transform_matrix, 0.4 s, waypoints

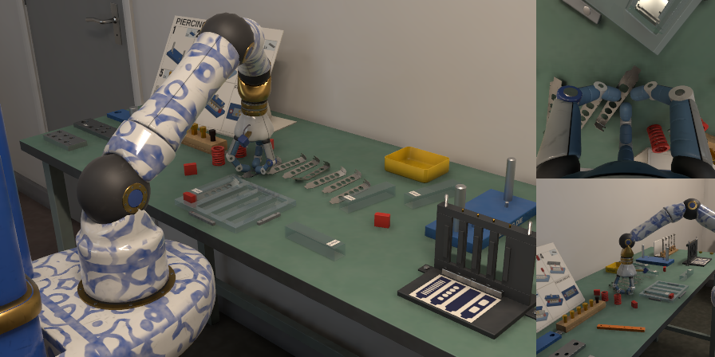R 572 267 3, 0 9 -100, -6 99 9, 16, tips 0 -16 132, 14 8 133, -14 8 133. Base. Camera -447 -943 663, 61 69 -40, 74 -67 -4
matrix: -0.998 -0.061 0.001 0.572 -0.061 0.994 0.089 0.267 -0.006 0.089 -0.996 0.003; gripper: 0.016; thumb: 0.000 -0.016 0.132; index: 0.014 0.008 0.133; middle: -0.014 0.008 0.133
base: 0.000 0.000 0.000

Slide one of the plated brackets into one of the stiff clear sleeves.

matrix: -0.998 -0.061 0.003 0.572 -0.061 0.994 0.090 0.267 -0.009 0.090 -0.996 0.003; gripper: 0.005; thumb: 0.000 -0.012 0.133; index: 0.007 0.004 0.133; middle: -0.008 0.004 0.133
